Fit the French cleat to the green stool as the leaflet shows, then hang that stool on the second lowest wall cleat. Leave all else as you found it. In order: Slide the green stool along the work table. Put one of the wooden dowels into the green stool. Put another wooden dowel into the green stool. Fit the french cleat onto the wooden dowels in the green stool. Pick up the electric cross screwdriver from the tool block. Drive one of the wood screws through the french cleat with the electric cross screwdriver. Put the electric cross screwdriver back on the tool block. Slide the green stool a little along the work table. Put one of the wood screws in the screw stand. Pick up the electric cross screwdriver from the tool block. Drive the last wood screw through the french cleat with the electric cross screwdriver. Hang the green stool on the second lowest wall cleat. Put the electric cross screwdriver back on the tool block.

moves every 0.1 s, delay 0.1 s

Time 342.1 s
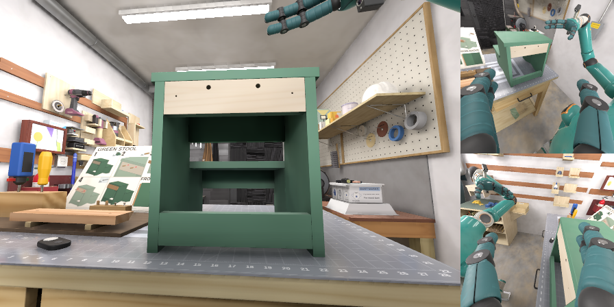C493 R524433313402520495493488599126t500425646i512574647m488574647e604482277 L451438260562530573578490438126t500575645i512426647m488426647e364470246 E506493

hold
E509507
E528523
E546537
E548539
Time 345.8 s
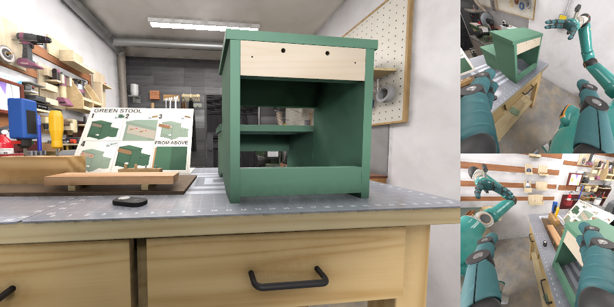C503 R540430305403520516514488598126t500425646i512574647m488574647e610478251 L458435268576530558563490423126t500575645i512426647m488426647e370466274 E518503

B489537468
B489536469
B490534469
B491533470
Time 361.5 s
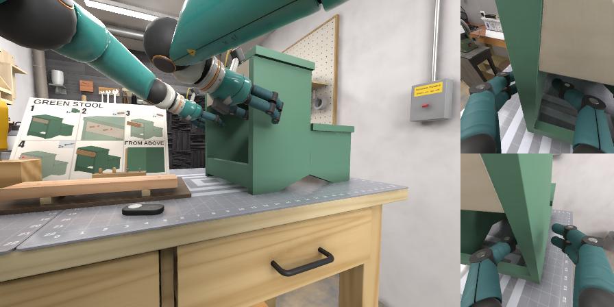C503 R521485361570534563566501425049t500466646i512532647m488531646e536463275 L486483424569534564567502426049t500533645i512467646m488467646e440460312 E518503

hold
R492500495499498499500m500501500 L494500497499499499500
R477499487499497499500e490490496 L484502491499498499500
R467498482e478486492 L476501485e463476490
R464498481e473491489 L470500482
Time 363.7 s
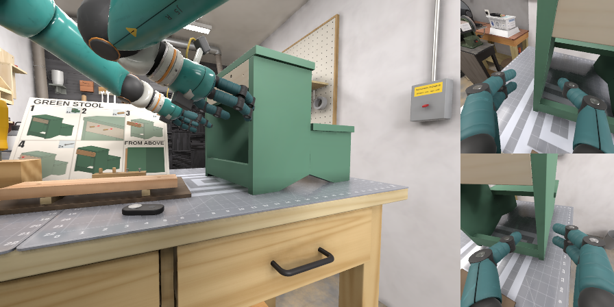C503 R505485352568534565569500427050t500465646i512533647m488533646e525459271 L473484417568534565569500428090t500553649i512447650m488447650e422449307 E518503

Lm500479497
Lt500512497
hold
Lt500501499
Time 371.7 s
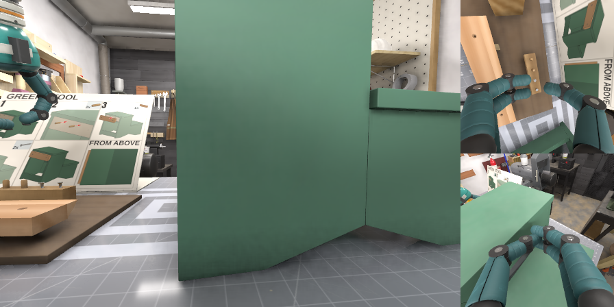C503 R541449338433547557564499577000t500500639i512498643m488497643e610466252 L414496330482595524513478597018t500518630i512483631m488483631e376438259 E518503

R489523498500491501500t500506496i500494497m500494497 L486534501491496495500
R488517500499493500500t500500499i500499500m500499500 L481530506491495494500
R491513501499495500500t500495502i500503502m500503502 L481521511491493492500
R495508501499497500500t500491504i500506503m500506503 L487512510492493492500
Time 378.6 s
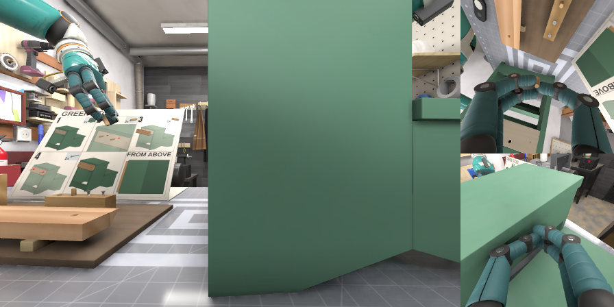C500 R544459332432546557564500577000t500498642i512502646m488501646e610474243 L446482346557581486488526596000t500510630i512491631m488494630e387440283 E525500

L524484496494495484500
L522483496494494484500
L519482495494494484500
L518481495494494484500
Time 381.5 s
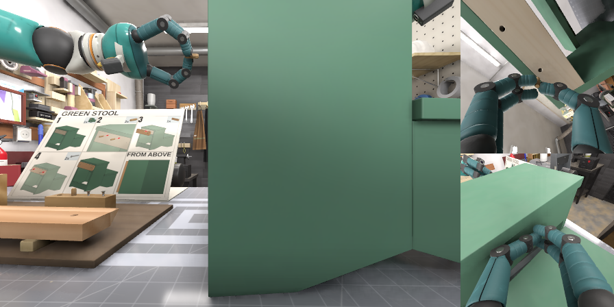C500 R544459332432546557564500577000t500498642i512502646m488501646e610474243 L485456340600500508495571570000t500510629i512491630m488494630e375457281 E525500

hold
hold
L504503500500501500500
L508505501500502500500
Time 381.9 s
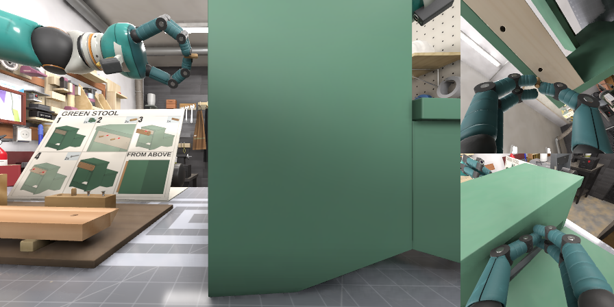C500 R545459332432547557564500577000t500498642i512502646m488501646e610474243 L485456340600500508495571570000t500510629i512491630m488494630e375457281 E525500

L509504501
L508504501500501499500e510487504
L505503501
L503502501
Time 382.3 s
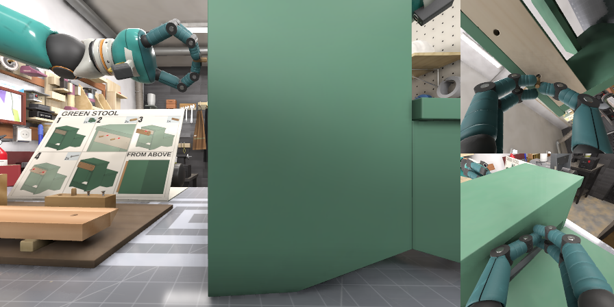C500 R544459332432546557564500577000t500498642i512502646m488501646e610474243 L489458340600499505497571571000t500510629i512491630m488494630e380449282 E525500

L502499500
L502500501
L502500501
L502500500
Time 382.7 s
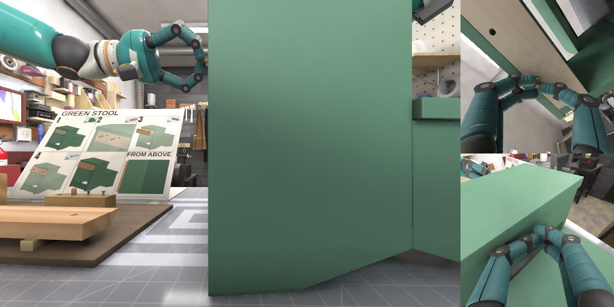C500 R544459332432546557564500577000t500498642i512502646m488501646e610474243 L491458341600499505497571571000t500510629i512491630m488494630e382446283 E525500

hold
hold
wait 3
L500500501t500496498i500505498m500502499
L501500501t500495498
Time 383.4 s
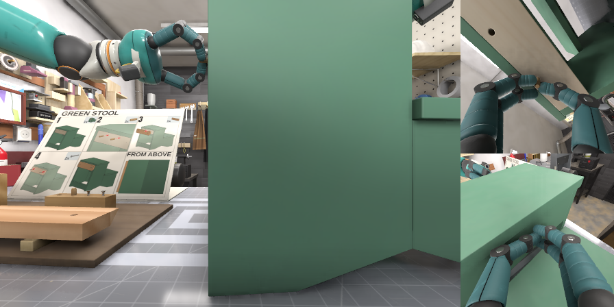C500 R544459332432546557564500577000t500498642i512502646m488501646e610474243 L492458341600499505497571571000t500510629i512491630m488495630e383446283 E525500

L502500501m500502499
Lt500497498i500504498
L501500500t500499499i500502499m500499500
Lt500501500i500499500
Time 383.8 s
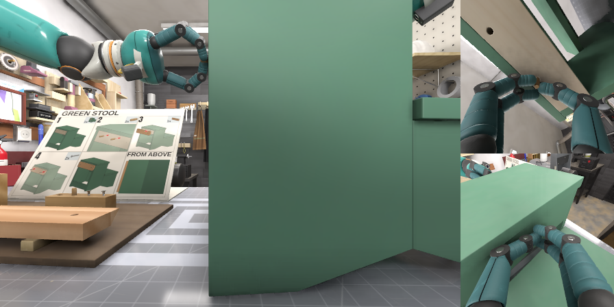C500 R545459332432547557564500577000t500498642i512502646m488501646e610474243 L493458341600499505497571571000t500509629i512491631m488496629e384445283 E525500

Lt500503500i500498500m500497501
Lt500504500i500496500m500495500
Lt500505500i500495500m500494500
Lt500506500i500495500m500491501
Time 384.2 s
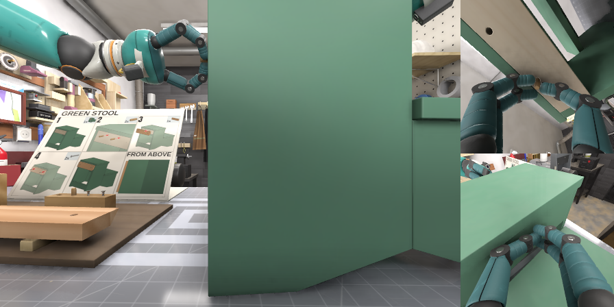C500 R544459332432546557564500577000t500498642i512502646m488501646e610474243 L493458341600499505497571571007t500513629i512487631m488492629e384445284 E525500

Li500496500m500492501
hold
Lm500497501
hold
L494500500
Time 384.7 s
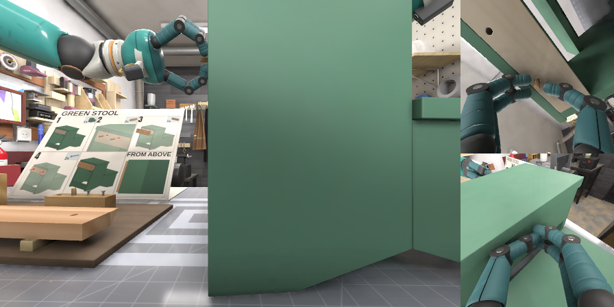C500 R544459332432546557564500577000t500498642i512502646m488501646e610474243 L493458341600499505497571571017t500518629i512484631m488484630e384445284 E525500

L489500500
L487501499
L488501499
L491502503
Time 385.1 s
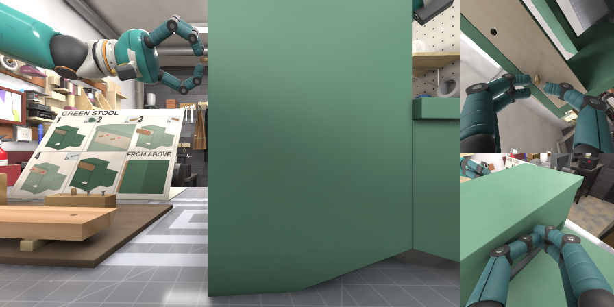C500 R544459332432546557564500577000t500498642i512502646m488501646e610474243 L489458340600499505497571571018t500518629i512483631m488484631e380449282 E525500

L493503507500499500500
L497504511500498501500
L499505513500498501500
R493500500 L503503509
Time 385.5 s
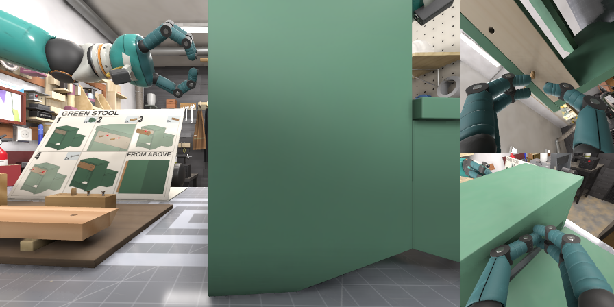C500 R545459332432547557564500577000t500498642i512502646m488501646e610474243 L487459344600500507495571571018t500518629i512483631m488484631e382447283 E525500

L505501503
R492500500 L505500501
R491500500 L504500501
R490500500m500498499 L506501501500499500500
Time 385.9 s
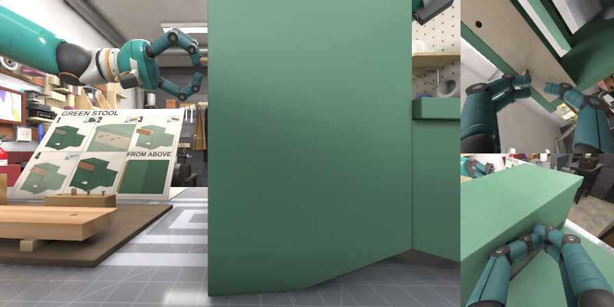C500 R545459332432547557564500577000t500499642i512502646m488501646e610474243 L489460345600500507495571571017t500518629i512484629m488484631e385445284 E525500

L507501501i500499502
R489500500 L507500501i500498503
R488500500 L508500501i500498504
R487500500 L509501501i500498505
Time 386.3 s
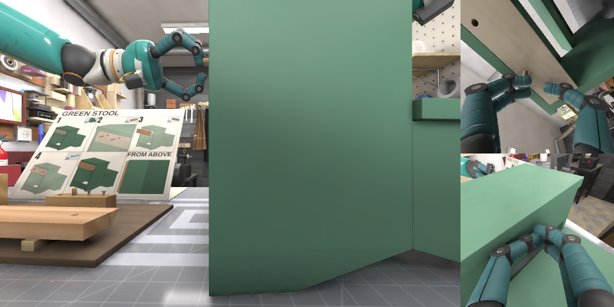C500 R545459332432546557564500577000t500499642i512503646m488501646e610474243 L491460346600500507495571571017t500518629i512485627m488484631e386444285 E525500

L509501501i500497507
R486500501 L508501501
L508501501i500496508
Li500496509
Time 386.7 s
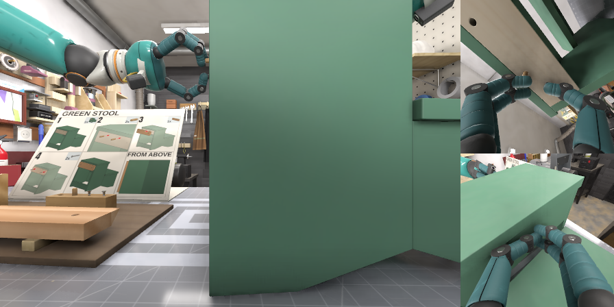C500 R544459332432546557564500577000t500499642i512503646m488501646e610474243 L492460346600500507495571571017t500518629i512485626m488484631e387443285 E525500

Li500495510
hold
Li500494510
R487500501 L506501501i500494510
R491500501 L499501500i500493510
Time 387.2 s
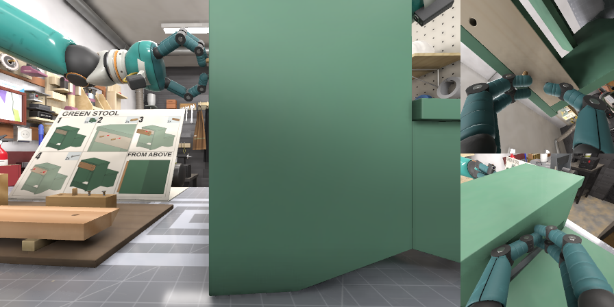C500 R545459332432546557564500577000t500499642i512503646m488501646e610474243 L492460346600500507495571571017t500518629i512485629m488484631e387443285 E525500

R494500501 L490500499
R495500501 L483499497
L478500497501500501500i500497502
L473502498504504505500i500503495
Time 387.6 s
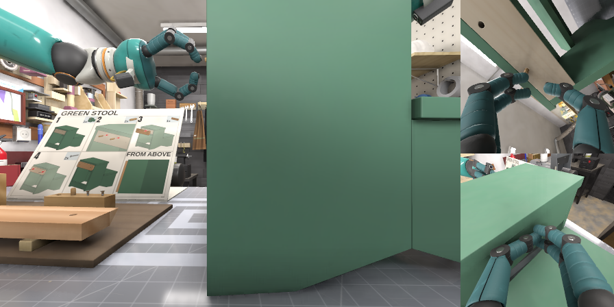C500 R544459332432546557564500577000t500498642i512502646m488501646e610474243 L485460345600501507494570571020t500518629i512479638m488484631e380449282 E525500

L470505498507508509500i500504493
L468510498508510512500i500504494
L468514497509510513500
L468518496509509513500
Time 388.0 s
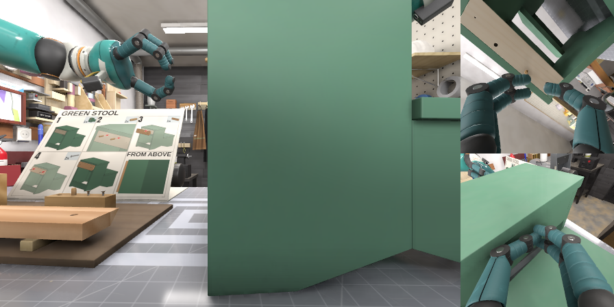C500 R544459332432547557564500577000t500498642i512502646m488501646e610474243 L471464344598517495493560580018t500518629i512483631m488484631e376455281 E525500

L468521495508509513500
L469523494509508513500
L470524494509507514500
L470524495508507515500
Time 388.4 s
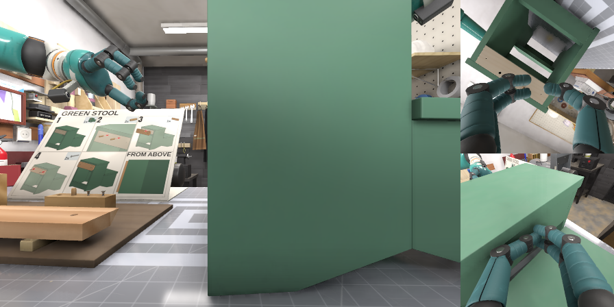C500 R544459332432547557564500577000t500498642i512502646m488501646e610474243 L458474341592538488492547588018t500518629i512483631m488484631e373462280 E525500

L472523495508506516500
L474520495508505516500
L476518496507505516500
L478516498507505516500
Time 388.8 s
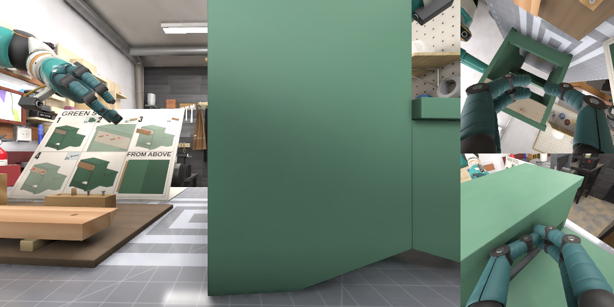C500 R544459332432547557564500577000t500498642i512502646m488501646e610474243 L447483339581557486490536593018t500518629i512483631m488484631e371465279 E525500

L479514500506504516500
L481512502506504517500
L483511504506504517500
L484512505505505517500
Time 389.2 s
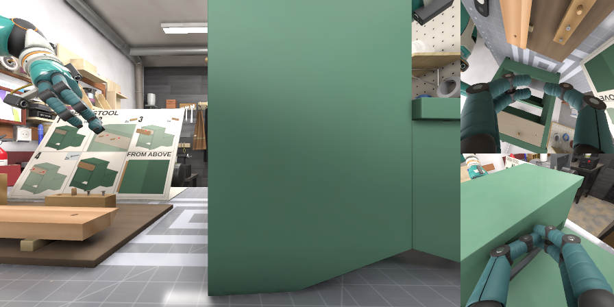C500 R544459332432547557564500577000t500498642i512502646m488501646e610474243 L437490340561579488488523597018t500518629i512483631m488484631e372462279 E525500

L485514506505505517500
L487515507505505516500
L488516507505506516500
L489518507505506516500
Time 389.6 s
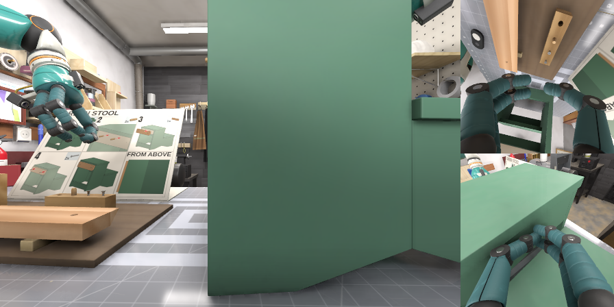C500 R544459332432547557564500577000t500498642i512502646m488501646e610474243 L431496342538592491492513599018t500518629i512483631m488484631e376454281 E525500

L491520506505506515500
L493522505505507515500
L495522504506507515500
L497521503505506513500
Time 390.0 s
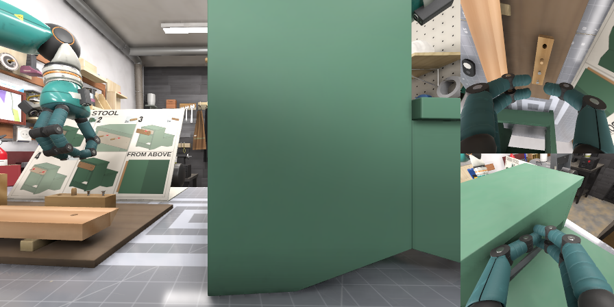C500 R544459332432547557564500577000t500498642i512502646m488501646e610474243 L427506345514599496501504600018t500518629i512483631m488484631e381448282 E525500

L499517501504505510500
L499513500503503507500
L499509501502502505500
L499506501501502503500
